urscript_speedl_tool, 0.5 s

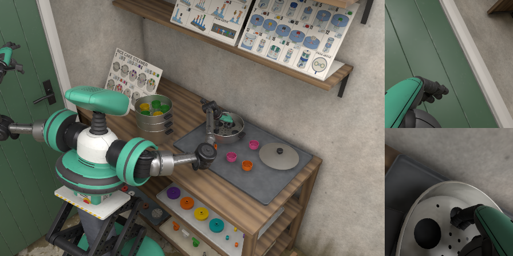R 178 1234 1520, 0 100 -2, 88 1 48, 50, tips 15 14 124, 23 81 124, 7 76 124, -10 40 59, -21 40 54. L -770 743 1412, 9 62 78, 20 75 -63, 96, tips 15 12 123, 21 -106 124, 4 -106 125, -13 -107 122, -28 -104 102. Base. Camera 2052, 0 63 78, 100 0 0

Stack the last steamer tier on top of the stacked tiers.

speedl(in_tool([0.000, -0.003, -0.096, 0.01, 0.01, -0.23]), a=5) # right
rq_move(160) # right
set_thumb([0.000, 0.000, 0.000]) # right
set_index([0.001, 0.003, 0.001]) # right
set_middle([0.000, 0.000, 0.000]) # right
set_ring([0.000, 0.002, -0.002]) # right
set_little([-0.001, 0.002, -0.003]) # right
speedl(in_tool([0.000, 0.000, 0.000, 0.00, 0.00, 0.00]), a=5) # left
rq_move(0) # left
set_thumb([0.000, 0.000, 0.000]) # left
set_index([0.000, 0.000, 0.000]) # left
set_middle([0.000, 0.000, 0.000]) # left
set_ring([0.000, 0.000, 0.000]) # left
set_little([0.000, 0.000, 0.000]) # left
set_base([0.000, 0.000, 0.000])
